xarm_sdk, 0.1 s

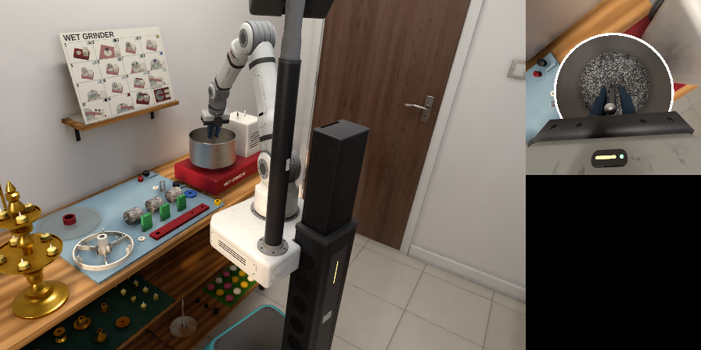R 579 -137 997, 29 -9 -95, -31 -95 -1, 23. Base. Camera -656 809 1611, 62 -64 -46, -69 -72 6
arm.set_servo_cartesian([579.5, -136.7, 997.0, -179.5, -17.6, -18.5])
arm.set_gripper_position(176)
base.move(0.0, 0.0, 0.0)

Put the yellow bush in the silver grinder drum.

arm.set_servo_cartesian([578.8, -136.2, 1010.8, -179.5, -17.6, -18.5])
